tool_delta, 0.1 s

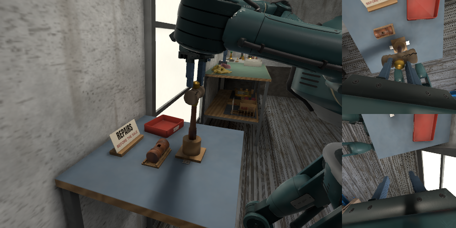R 198 85 913, 1 100 0, -94 1 35, 54. L 78 133 638, -1 100 0, 75 1 66, 36. Base. Camera 390, 1 35 94, 100 -2 0

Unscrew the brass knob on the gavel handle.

R500500500 L500500500500500525479
